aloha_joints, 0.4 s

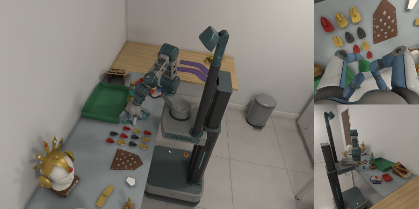R joints 48 -115 7 121 13 35 30, 380 203 946, 28 17 -95, 84 44 33, 44, tips 0 -32 157, 21 0 125, 0 32 158, -21 0 125. Torso joints 572. Base. Camera 102 1210 2034, 8 -75 -66, -98 -17 8
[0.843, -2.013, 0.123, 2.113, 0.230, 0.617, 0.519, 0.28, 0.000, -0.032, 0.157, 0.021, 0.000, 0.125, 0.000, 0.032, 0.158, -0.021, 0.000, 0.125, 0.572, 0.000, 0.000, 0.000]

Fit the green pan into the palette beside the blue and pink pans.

[0.984, -2.100, -0.147, 2.413, 0.277, 0.655, 0.063, 0.19, 0.000, -0.023, 0.154, 0.021, 0.000, 0.124, 0.000, 0.018, 0.152, -0.021, 0.000, 0.125, 0.574, 0.000, 0.000, 0.000]
